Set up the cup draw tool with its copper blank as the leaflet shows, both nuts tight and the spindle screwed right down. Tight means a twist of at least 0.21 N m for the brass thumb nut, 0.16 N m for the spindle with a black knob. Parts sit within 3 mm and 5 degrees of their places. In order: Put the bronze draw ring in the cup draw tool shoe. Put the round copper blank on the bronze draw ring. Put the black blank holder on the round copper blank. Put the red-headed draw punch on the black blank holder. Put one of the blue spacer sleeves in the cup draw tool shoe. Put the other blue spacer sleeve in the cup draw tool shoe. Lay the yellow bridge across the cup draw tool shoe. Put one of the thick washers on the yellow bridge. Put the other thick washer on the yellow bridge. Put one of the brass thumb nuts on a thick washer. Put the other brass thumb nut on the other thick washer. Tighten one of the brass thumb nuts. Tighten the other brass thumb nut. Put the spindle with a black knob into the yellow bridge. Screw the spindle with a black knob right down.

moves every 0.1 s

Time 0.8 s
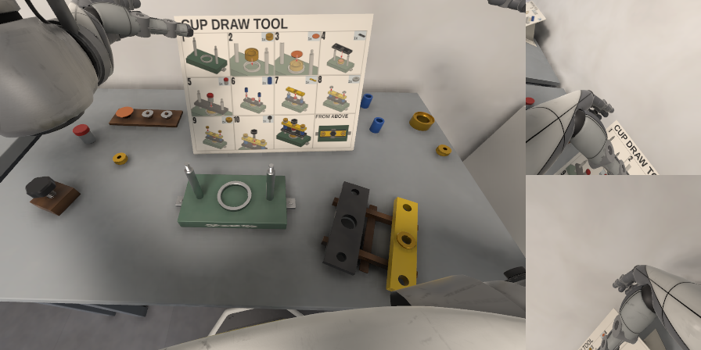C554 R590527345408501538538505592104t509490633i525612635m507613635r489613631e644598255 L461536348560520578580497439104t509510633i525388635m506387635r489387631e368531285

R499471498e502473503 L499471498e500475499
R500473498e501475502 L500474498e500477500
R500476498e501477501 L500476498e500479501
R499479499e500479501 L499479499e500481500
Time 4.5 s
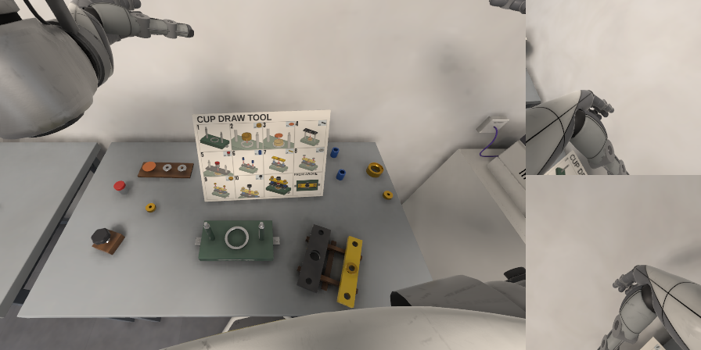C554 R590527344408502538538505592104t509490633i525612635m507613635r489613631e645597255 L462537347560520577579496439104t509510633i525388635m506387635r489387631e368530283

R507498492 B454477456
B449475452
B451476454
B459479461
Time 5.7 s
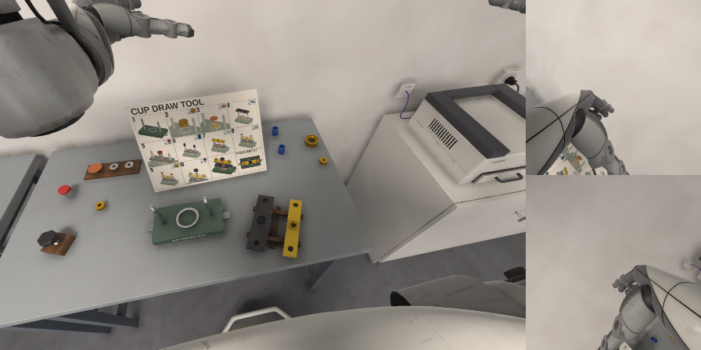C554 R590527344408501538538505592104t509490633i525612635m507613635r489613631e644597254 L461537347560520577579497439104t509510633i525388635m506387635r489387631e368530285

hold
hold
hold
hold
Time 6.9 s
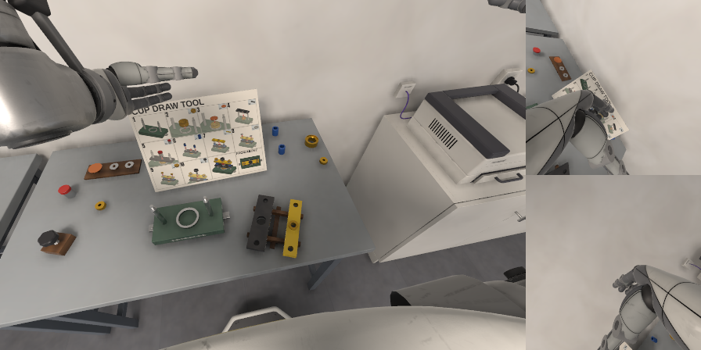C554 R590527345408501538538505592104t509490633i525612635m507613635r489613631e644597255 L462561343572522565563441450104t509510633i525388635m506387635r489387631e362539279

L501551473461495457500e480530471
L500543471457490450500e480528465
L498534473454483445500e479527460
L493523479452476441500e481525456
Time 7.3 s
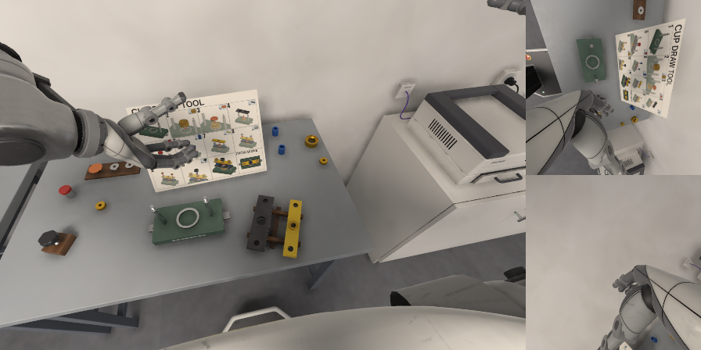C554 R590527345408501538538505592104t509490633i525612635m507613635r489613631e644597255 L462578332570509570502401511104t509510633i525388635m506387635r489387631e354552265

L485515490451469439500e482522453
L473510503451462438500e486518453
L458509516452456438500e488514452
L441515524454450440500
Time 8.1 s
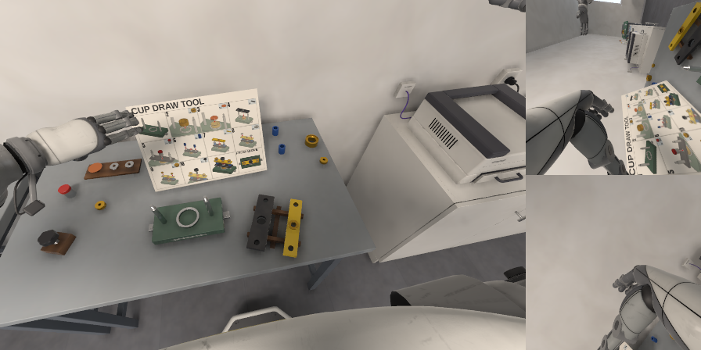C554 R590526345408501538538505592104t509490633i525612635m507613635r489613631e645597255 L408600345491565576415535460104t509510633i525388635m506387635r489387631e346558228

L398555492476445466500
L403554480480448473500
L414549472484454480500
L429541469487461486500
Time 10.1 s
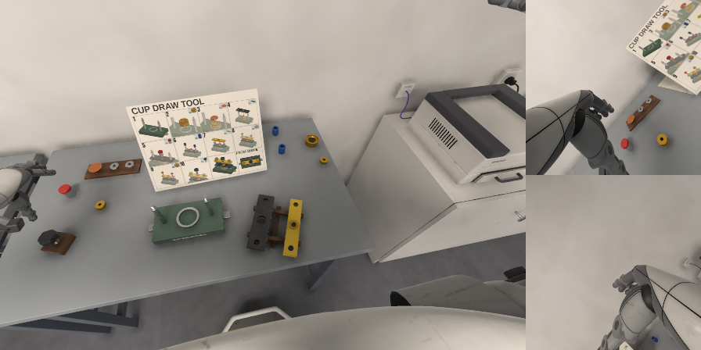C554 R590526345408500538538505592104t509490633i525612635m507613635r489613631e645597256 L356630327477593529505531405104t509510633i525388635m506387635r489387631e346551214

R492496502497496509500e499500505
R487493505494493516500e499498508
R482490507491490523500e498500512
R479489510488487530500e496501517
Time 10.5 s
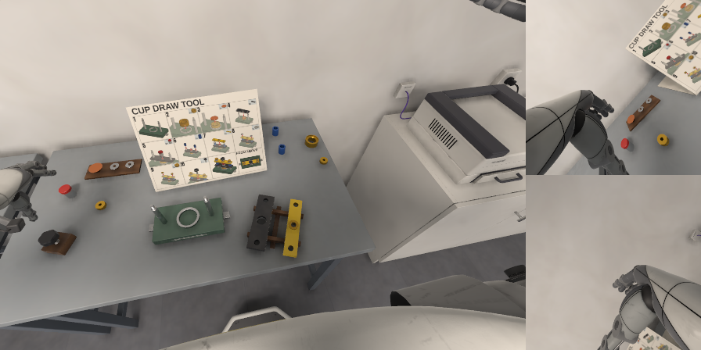C554 R585523347406483530526520594104t509490633i525612635m507613635r489613631e644597259 L356631327477593529505531405104t509510633i525388635m506387635r489387631e346552214

R477488514484485535500e495501520
R478488519478483540500e495500522
R479489524473481544500e494499524
R481494531467480547500e493499526
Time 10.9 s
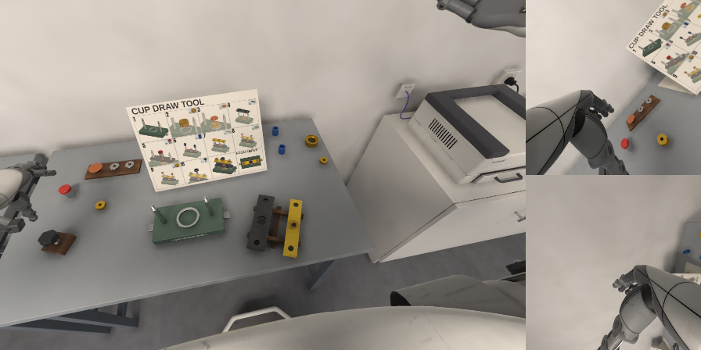C554 R575516357427435521475554581104t509490633i525612635m507613635r489613631e642597268 L356631327476593529505531405104t509510633i525388635m506387635r489387631e346552214

R481501539461480549500e492498528
R481510547456480551500e492497528
R480522554451480552500e492495528
R478537558446482551500
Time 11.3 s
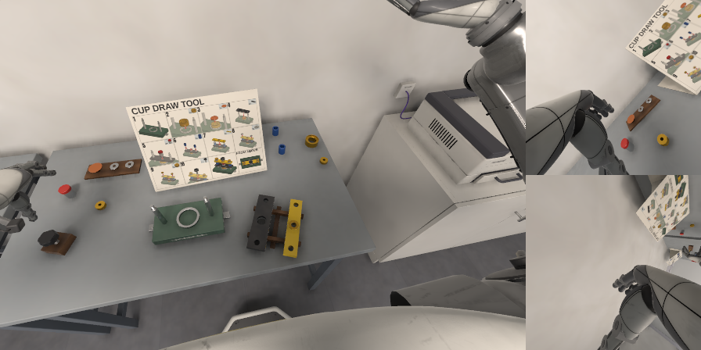C554 R569521379473422556416548526104t509490633i525612635m507613635r489613631e638596280 L356631327477593529505531405104t509510633i525388635m506387635r489387631e346551213

R475552560443484550500
R473565557441488548500
R471578552440492546500
R473587543440497542500
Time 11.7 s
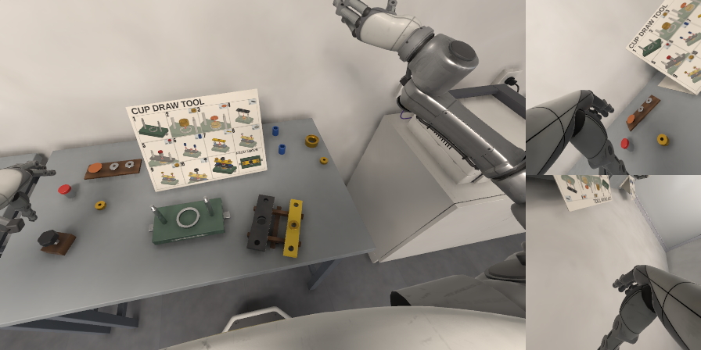C554 R558553405497482598401486494104t509490633i525612635m507613635r489613631e634593291 L356630327477593529505531405104t509510633i525388635m506387635r489387631e346551213

R475594533442501539500e494484522
R480595522445507535500
R486593512448511531500e494485519
R492589503452514526500e495484518
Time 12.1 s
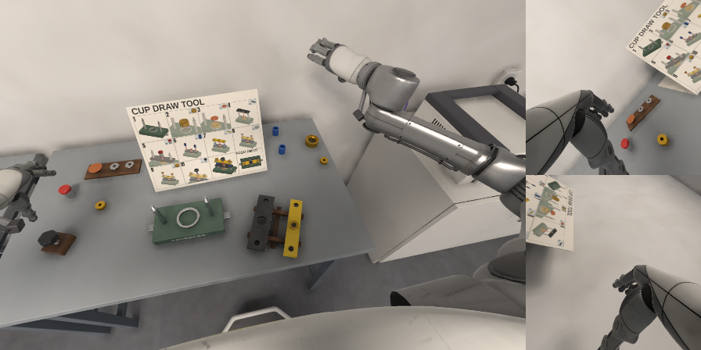C554 R550595413498555584420449532104t509490633i525612635m507613635r489613631e631590299 L356631327477593529505531405104t509510633i525388635m506387635r489387631e346551213

R498581496458517521500e496484516
R503571492464519516500e496486514
R507560490471518513500e496488512
R508549489477516510500e496490510
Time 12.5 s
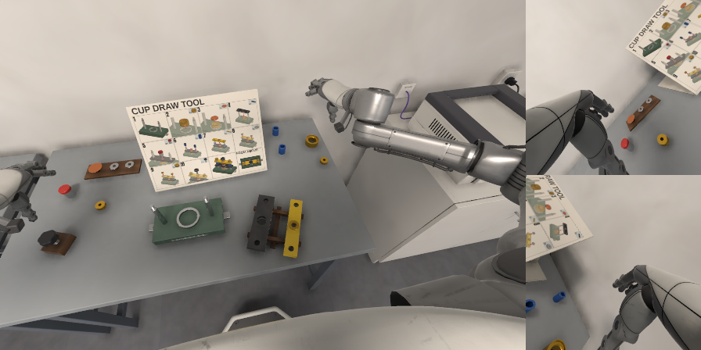C554 R551626409498587549446458573104t509490633i525612635m507613635r489613631e629585304 L356631327477593529505531405104t509510633i525388635m506387635r489387631e347551213

R508537490482514506500e496492509
R507525492487510503500e497494507
R505514494493506502500e498496505
Re499498502
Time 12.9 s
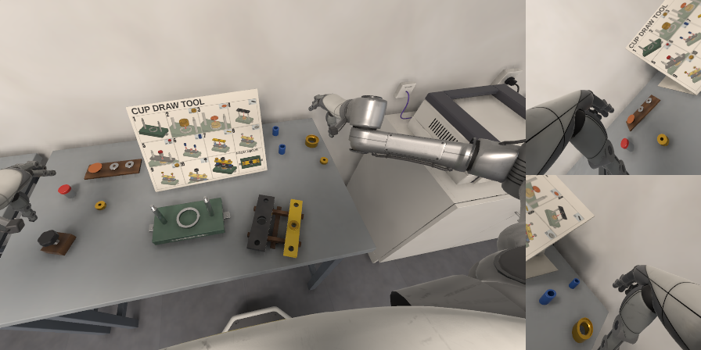C554 R554636406499594535458468585104t509490633i525612635m507613635r489613631e629582306 L356631327477593529505531405104t509510633i525388635m506387635r489387631e347551213

hold
hold
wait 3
R501499498
R502498498
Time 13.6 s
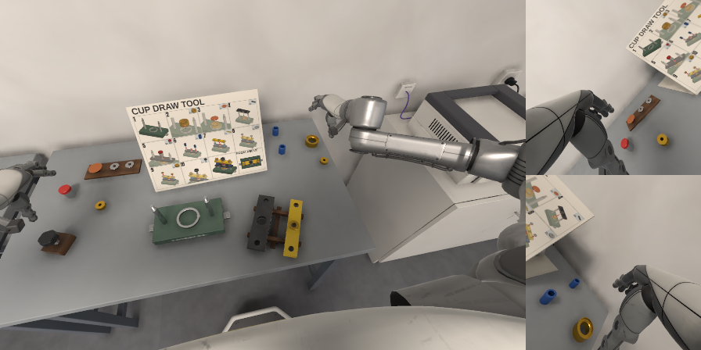C554 R554636406499594535458468585104t509490633i525612635m507613635r489613631e629582306 L356631327477593529505531405104t509510633i525388635m506387635r489387631e346551213

hold
hold
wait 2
Rr500493501
Rr499465497
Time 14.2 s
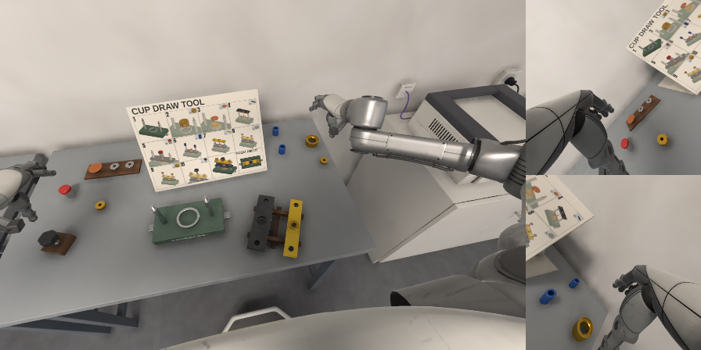C554 R554636406499594535458468585104t509490633i525612635m507613635r489607632e629582306 L356631327477593529505531405104t509510633i525388635m506387635r489387631e346551213

Ri501500500r500436471
Rr500443450
Rr503473448
hold
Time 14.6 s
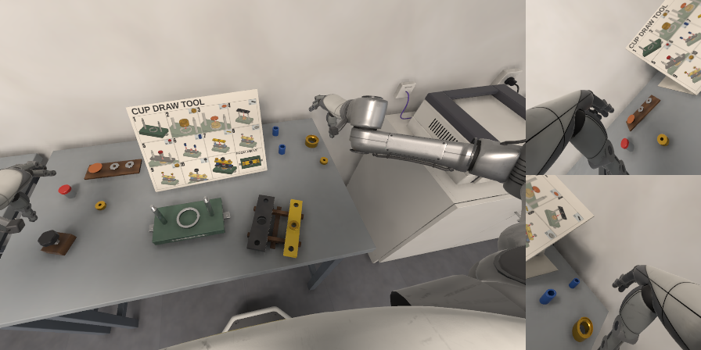C554 R554636406499594535458468585104t509490633i526612635m507613635r489543583e629582306 L356631327477593529505531405104t509510633i525388635m506387635r489387631e346551213

hold
Rr500500497
Lm500501500
Li498500500m499513501r500507501
Li495500500m499546486r499535497
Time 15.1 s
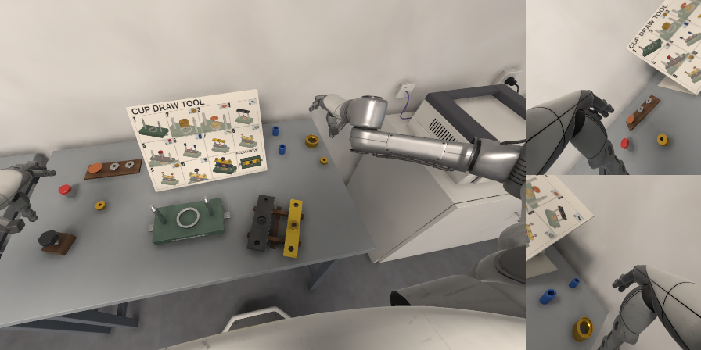C554 R554636406499594535458468585104t509490633i526612635m507613635r489543572e629582306 L356631327477593529505531405104t509510633i524388635m506391636r489389632e346551213

Li493500500m499556464r499564471
Li494500500m501544452r501555448
Li498500500m500517465r500527448
Li498500500m501505482r501505472
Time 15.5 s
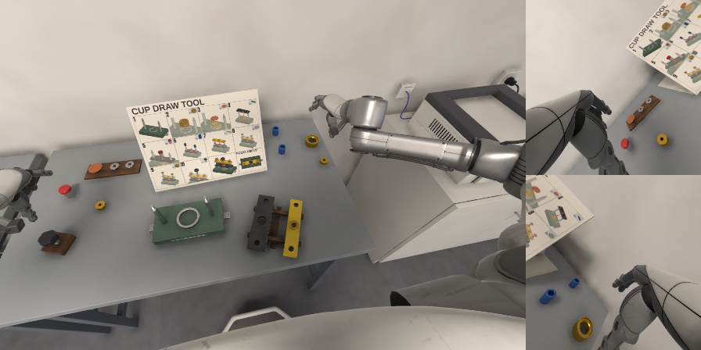C554 R554636406499594535458468585104t509490633i526612635m507613635r489543572e629582306 L356631327477593529505531405075t509510633i517388634m506451588r489456582e346551213

Li499500500m501502493r501501491
Lm501501496r500500497
R500505503497501500500t501505501i500496501m500497500 L499502505500499500500t501495501i500503501r500500498
R499518510492503500500t501508501i500493501m500493500 L495508517502497500500t501492501i500506501
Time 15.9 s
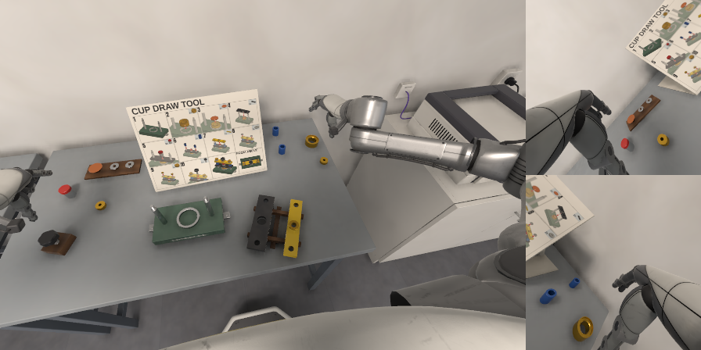C554 R554636406499594533458469586104t509491633i526611635m507612635r489543572e628582307 L356631328476593529506531405072t509509633i516389635m507453580r489456572e346552214

R498531519487504500500t502510500i500491500m500491500 L491515530504495500500t502490501i500509501
R498539525483505500500t502510500i500491499m500490500 L488522540505493500500t502490500i500509500
R498540526483506500500t502510500i500490499m500490500 L487524544504492500500t502491499i500509499
R499538523484506500500t501505500i500496500m500495500 L488523545503492499500t502491496i500510497
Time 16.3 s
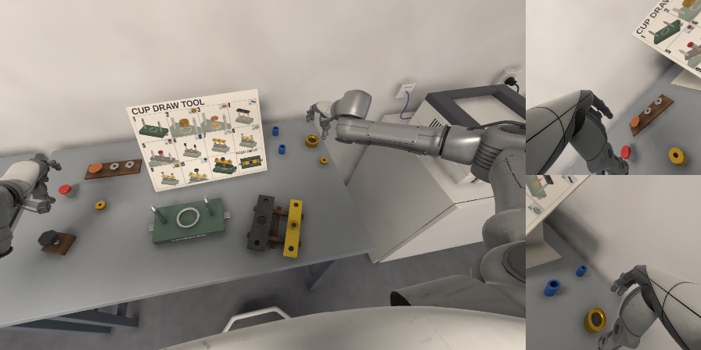C554 R553652415500599512465489593077t511505634i526598635m506599635r489543572e617582318 L351640343475592531515536408052t511495634i517402635m507453580r489457571e348571223

R500531517488505500500t501504500i500495500m500495500 L488521545500492496500t502491493i500510494
R500521509493503500500t500502500m500499500 L487521545496491493500t502492493i500508493
R501513502t501514499i499491500m500493499r500500498 L487520544492491492500t501496495
R501505499t500501500i500499500m500498500r501500500 L488518541490493490500t501496496i500504495
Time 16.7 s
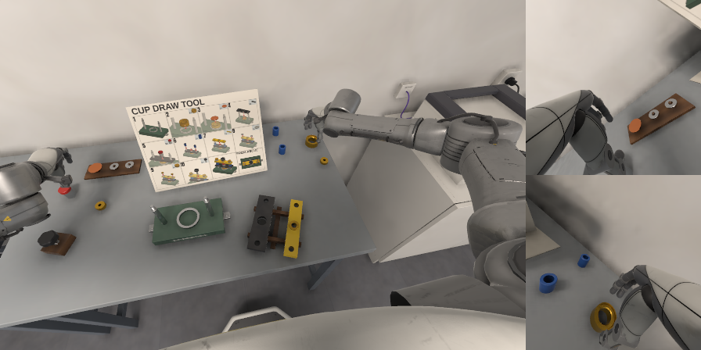C554 R553663419500600499469501595065t512512634i525591635m506594635r489544571e607584324 L346650361480595523528528408036t514484626i517413628m507453580r489457571e352581242

Rm500498500 L489515539489493489500t500494500i500507499m500500499r500500499
Rr500500501 L488515538488493489500t500502501i500500499m499500500r501500500
L489516534488494490500t500500499i500499499e526493564
L492517528491495492500t500492499i501508497m500500499r500500499e528497558
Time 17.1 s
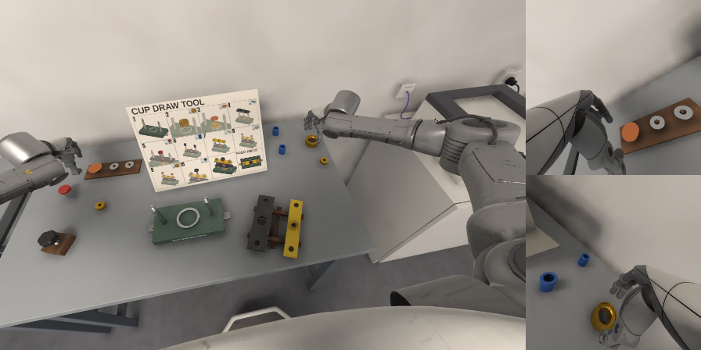C554 R553663419500600500469501595067t512509634i526592635m506593635r489543571e607584324 L341658377495600505539507408033t514483625i517416626m506453580r490457571e360579266

L495516518494497495500t500500499i500500499m501500500r499500500e526504543
L498514508497498498500t500502499
L499510500m500500501r500500501
Lt500501499
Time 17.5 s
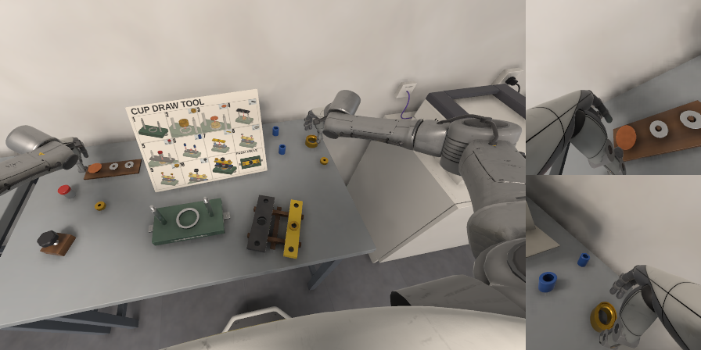C554 R553663418500600500469501595067t512509634i526592635m506593635r489543571e607584323 L340665381501600499542499409032t514482624i517417624m507453580r489457571e367581277

L500500498
hold
hold
hold
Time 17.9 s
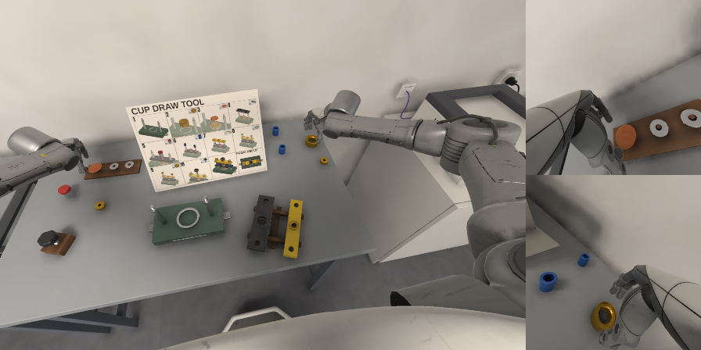C554 R553663419500600500469501595067t512509634i526592635m506593635r489543571e607584323 L340665381500600499543499410032t514482623i517416624m507453580r489457571e367581277

hold
hold
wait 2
L502499498
hold
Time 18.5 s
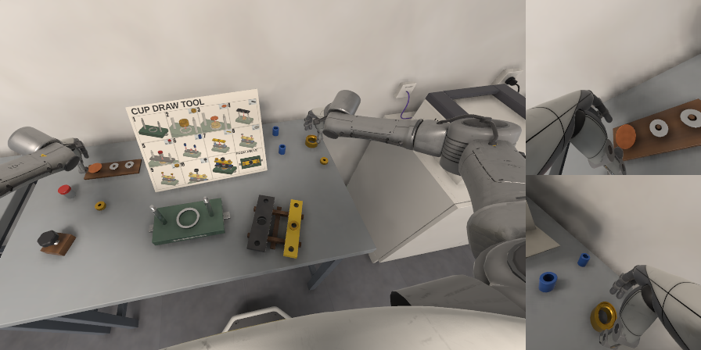C554 R553663419500600500469501595067t512509634i526592635m506593635r489543571e607584323 L340665381500600499543499410032t514482623i517416624m507453580r489457571e367581277

hold
hold
R503507502 L502509502
R505515506 L503518505
R504519505 L503522504
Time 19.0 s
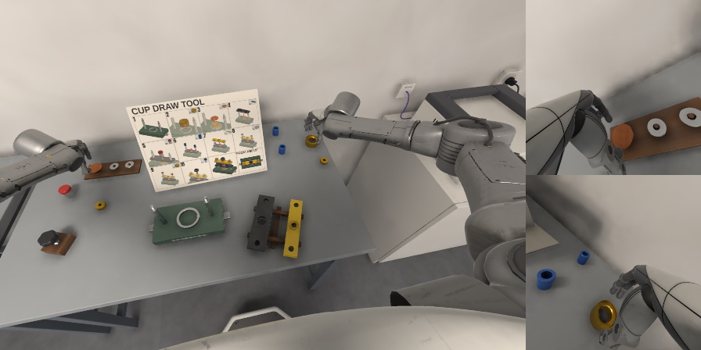C554 R554666420500600499469501595067t512509634i526592635m506593635r489543571e605586324 L340669383500600499543499410032t514482623i517416624m507453580r489457571e370584280

R502517503 L502517501
R502514499 L501509498
R500511498
R500506498
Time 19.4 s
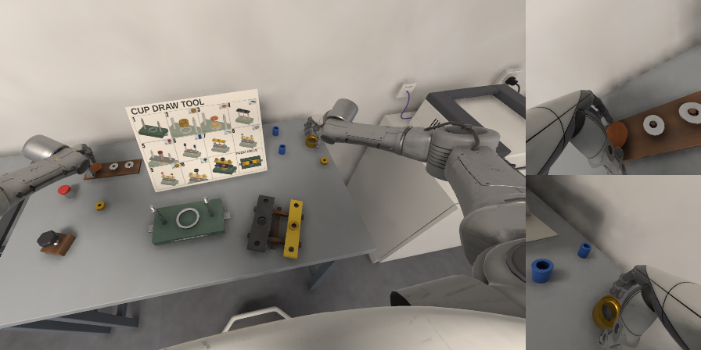C554 R554673421500600499469501595067t512509634i526592635m506593635r489543571e602590324 L340674383500600499543499410032t514482623i517416624m507453580r489457571e373587281

hold
hold
hold
hold
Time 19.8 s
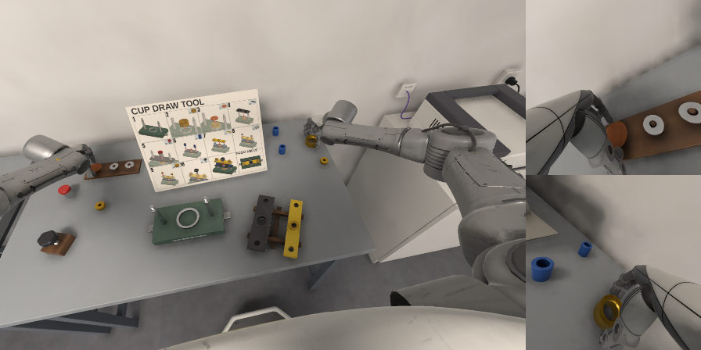C554 R554673421500600499469501595067t512509634i526592635m506593635r489543571e602590324 L340674383500600499543499410032t514482623i517416624m507453580r489457571e373587281

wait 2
Rt501504500i500496500m500497500
Rt501505500i500494500m500495500
Rt501505500
Rt501504500i500495500m500495500
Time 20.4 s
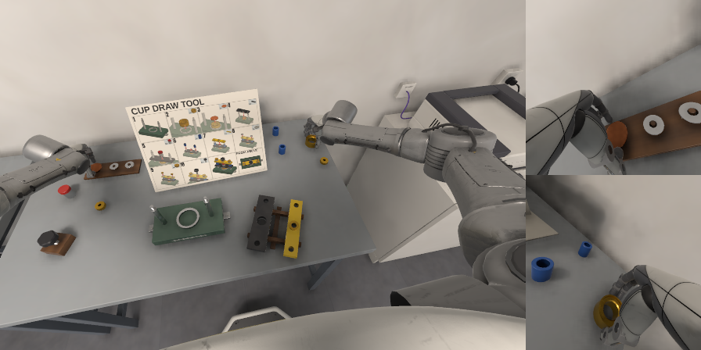C554 R554673421500600500469501595058t513514634i526587635m506588635r489543571e602590324 L340674383500600499543499410032t514482623i517416624m507453580r489457571e373587281

Rt501504500i500495500m500495500
Rt500499500i500495500m500495500
Ri500495500m500495500
Ri500501500m501495500
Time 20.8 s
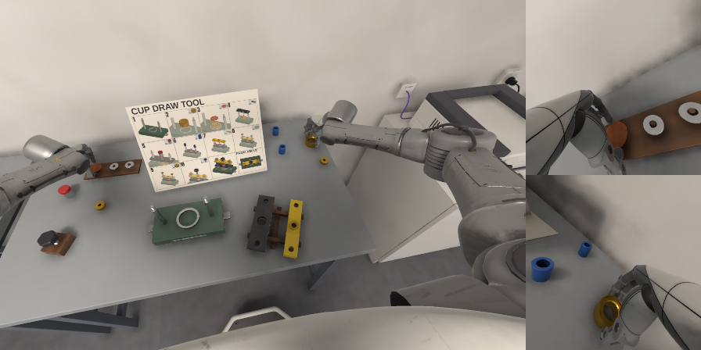C554 R554673421500600500469501595052t512513634i526582635m506582635r489543571e602590324 L340674383500600499543499410032t514482623i517416624m507453580r489457571e373587281

Ri500501500m501495500
Rt501518498i499492499m500493498r500500498
Rt503536492i498483497m499486495r500500497
Rt505548485i498477494m499479492r500500497
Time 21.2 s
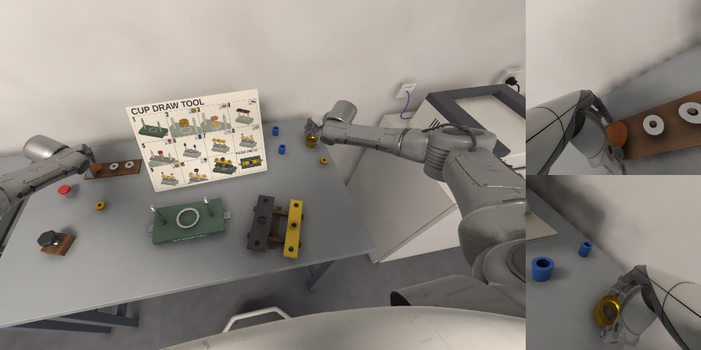C554 R554673421500600500469501595048t513516634i525580635m507580635r489544569e602590324 L340674383500600499543499410032t514482623i517416624m507453580r489457571e373587281

R500493498t505546485r500500497
R500484498t505547484i498475493m499477491r500500497e503489503
R495473495t505546484r500500497e507484503
R487465488t505546484r500501497e510484501
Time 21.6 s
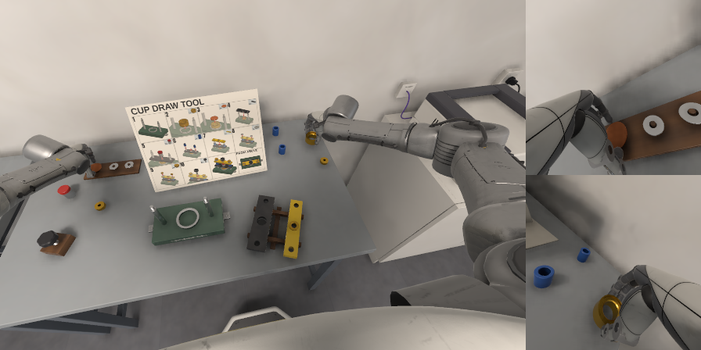C554 R552666419500600500469500595047t513517634i526580635m506580635r489544565e604587324 L340674383500600499543499410032t514482623i517416624m507453580r489457571e373587281

R478463480t505546484r500501497e510487500
R471463474t505546484r500501497e508488500
R467464472t505546484r500501497e504489502
R465464472t504546484e501489503
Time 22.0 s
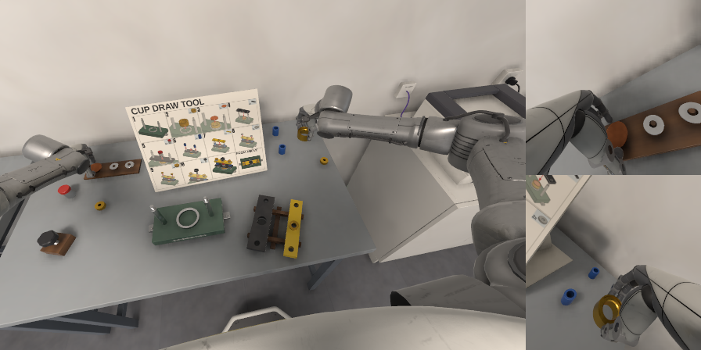C554 R541652410500600500469500595047t513517634i526580635m506580635r489545561e610581323 L340674383500600499543499410032t514482623i517416624m507453580r489457571e373587281

R466464472t504546484r500501499e498489505
R466464471t504546484r500501499e496488507
R465466470t504546484
R463470469t504546484
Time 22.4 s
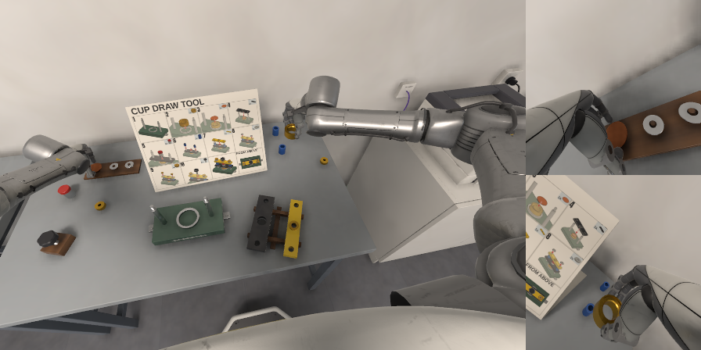C554 R528640399500600500469500595047t513517634i526580635m506580635r489546560e610577324 L340674383500600499543499410032t514482623i517416624m507453580r489457571e373587281

R461475468499499500500t504546484
R460482466t504546484
R458488465t504546484e477505512
R457493464t504546484m500477492e473508512
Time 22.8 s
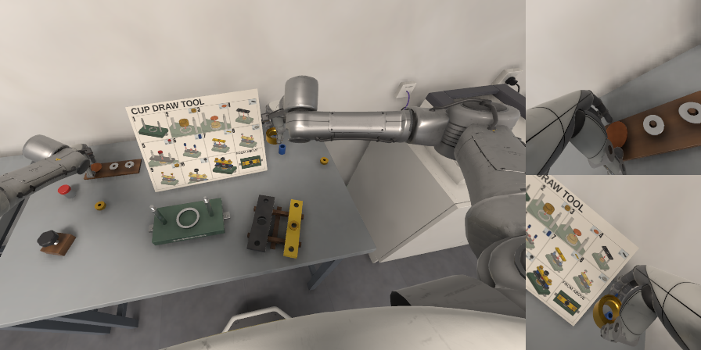C554 R509632384500600500469500595047t513517634i526580635m506580635r489546560e603578328 L340674383500600499543499410032t514482623i517416624m507453580r489457571e373587281

R457497464t504546484e470511511
R457498464500499500500t504546484e467512511 L502498498
R457499464t504546484e465513510
R458498463t504546484e462513509
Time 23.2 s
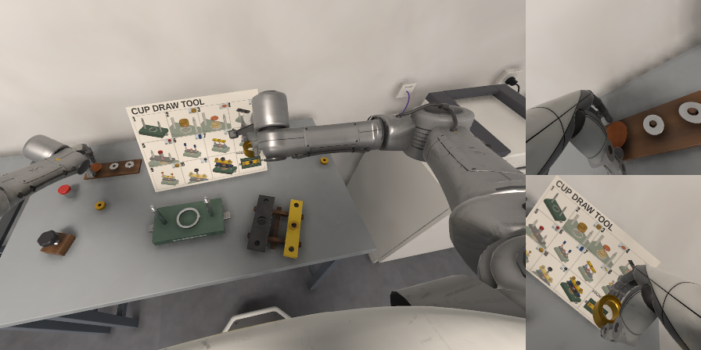C554 R491632370500600500468500595047t513517634i527580635m508580635r489546560e590583332 L340674383500600499543499410032t514482623i517416624m507453580r489457571e374587281

R458498463t504546484e460512508
R458498464t504546484e458511507
R458498465t504546484e456509506
R459499464t504546484
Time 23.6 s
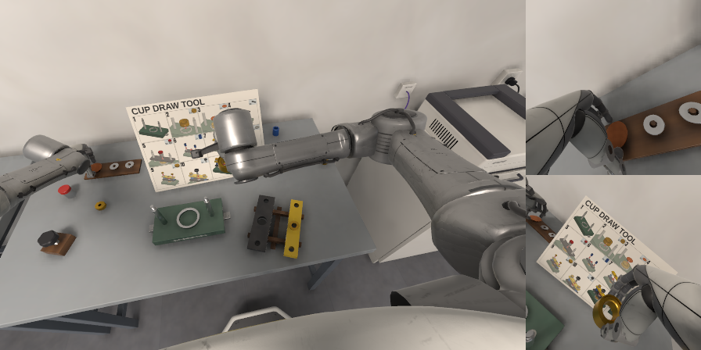C554 R473632355500600500468500595047t513517634i527580635m508580635r489546560e573588335 L341674383500600499543499410032t514482623i517416624m507453580r489457571e374587282

R458498464t504546484
R458498464500499501500t504546484
R459499464t504546484e453507496
R460499464t504546484e452504495
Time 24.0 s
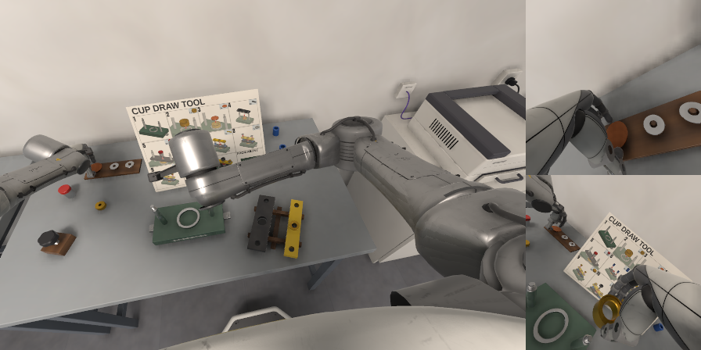C554 R458632342500600500467500595047t513517634i527580635m508580635r489546560e554592335 L341674383500600499543499410032t514482623i517416624m507453580r489457571e374587282

R462506466t504546484e454506491
R466519471t504546484e462513487
R476534478t504546484e475518485
R489545488t504546484e490520486
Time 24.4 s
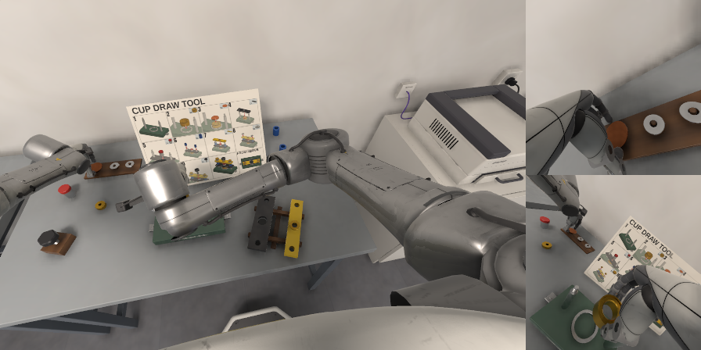C554 R443642330500600500467500594047t513517634i527580635m508580635r489546560e538597330 L341674384500600499543499410032t514482623i517416624m507453580r489457571e374587282

R498548496t504546484
R502544499t504546484i496475493
R503534500t504546484
R503523500t504546484
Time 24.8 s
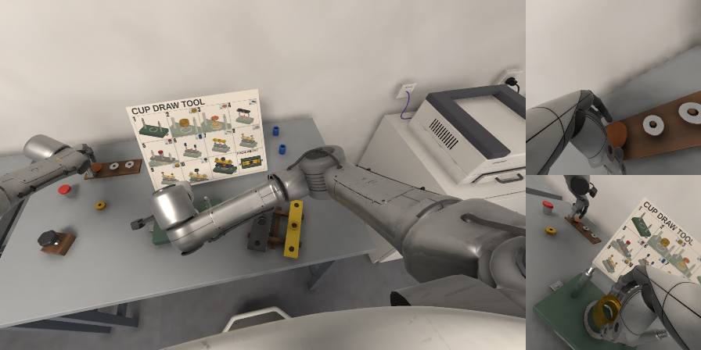C554 R442658329500600500467500594047t513517634i526580635m507580635r489546560e538605325 L341674383500600499543499410032t514482623i517416624m507453580r489457571e374587282

R502512499500499500500t504546484
R502504499t504546484
Rt504546484
R502498500t504546484
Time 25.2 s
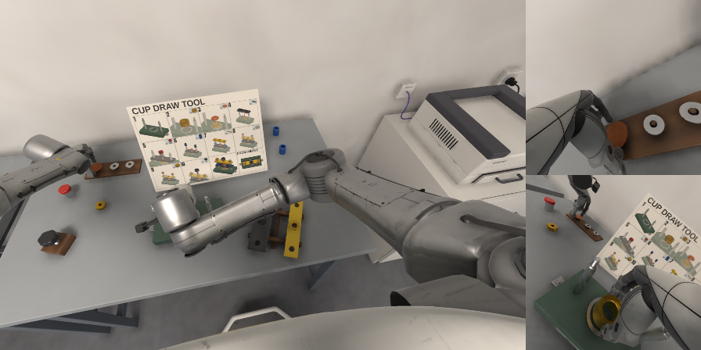C554 R442662329500600500466500594047t513517634i526580635m507580635r489546560e538607324 L341674383500600499543499410032t514482623i517416624m507453580r489457571e374587282

Rt504546484
Rt504546484
Rt504546484
Rt504546484
Rt504546484
Rt504546484
Rt504546484
R501500499t504546484e498498501
R501504498499501501500t504546484e498499500
R501507498t504546484
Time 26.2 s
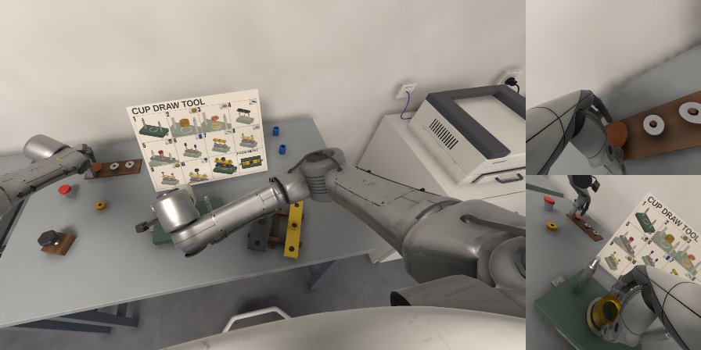C554 R442663329500600499467501594047t513517634i526580635m507580635r489546560e538607324 L341674383500600499543499410032t514482623i517416624m507453580r489457571e374587282

R501509499499500500500t504546484
R501507499t504546484
Rt504546484
Rt504546484
